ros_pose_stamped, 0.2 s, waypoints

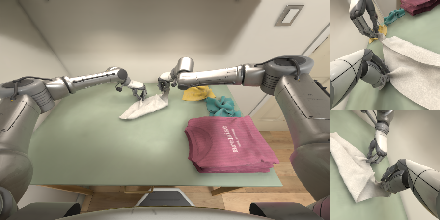R 717 2 853, 14 -1 -99, 57 82 8, 0, tips 19 50 133, 26 67 135, 6 62 136, -11 59 132. L 718 164 778, 1 -3 -100, -31 95 -3, 0, tips 17 -42 133, 27 -58 135, 5 -59 135, -11 -53 131. Base. Head 0 49. Camera 134 0 1328, 66 0 -76, 0 -100 0
right_pose: {position: {x: 0.7169, y: 0.0017, z: 0.8525}, orientation: {x: 0.301, y: 0.951, z: 0.018, w: 0.067}}
right_gripper: {position: 0.0000}
right_thumb: {thumb_x: 0.0185, thumb_y: 0.0501, thumb_z: 0.1332}
right_index: {index_x: 0.0258, index_y: 0.0667, index_z: 0.1347}
right_middle: {middle_x: 0.0065, middle_y: 0.0618, middle_z: 0.1356}
right_ring: {ring_x: -0.0113, ring_y: 0.0594, ring_z: 0.1315}
left_pose: {position: {x: 0.7178, y: 0.1637, z: 0.7785}, orientation: {x: -0.158, y: 0.987, z: -0.015, w: 0.002}}
left_gripper: {position: 0.0001}
left_thumb: {thumb_x: 0.0173, thumb_y: -0.0423, thumb_z: 0.1329}
left_index: {index_x: 0.0266, index_y: -0.0583, index_z: 0.1351}
left_middle: {middle_x: 0.0052, middle_y: -0.0588, middle_z: 0.1353}
left_ring: {ring_x: -0.0111, ring_y: -0.0530, ring_z: 0.1314}
base: {forward: 0.0000, left: 0.0000, turn_left: 0.000}
head: {pan: 0.000, tilt: 0.852}

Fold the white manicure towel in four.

right_pose: {position: {x: 0.7149, y: 0.0028, z: 0.8579}, orientation: {x: 0.311, y: 0.948, z: 0.018, w: 0.071}}
right_thumb: {thumb_x: 0.0224, thumb_y: 0.0805, thumb_z: 0.1164}
right_index: {index_x: 0.0228, index_y: 0.0498, index_z: 0.1286}
right_middle: {middle_x: 0.0058, middle_y: 0.0512, middle_z: 0.1307}
right_ring: {ring_x: -0.0112, ring_y: 0.0598, ring_z: 0.1317}
left_pose: {position: {x: 0.7153, y: 0.1774, z: 0.8223}, orientation: {x: -0.239, y: 0.970, z: -0.023, w: 0.027}}
left_gripper: {position: 0.0000}
left_thumb: {thumb_x: 0.0213, thumb_y: -0.0731, thumb_z: 0.1179}
left_index: {index_x: 0.0214, index_y: -0.0408, index_z: 0.1268}
left_middle: {middle_x: 0.0062, middle_y: -0.0466, middle_z: 0.1302}
left_ring: {ring_x: -0.0112, ring_y: -0.0529, ring_z: 0.1314}
base: {forward: 0.0001, left: 0.0001, turn_left: 0.000}
head: {pan: -0.003, tilt: 0.851}
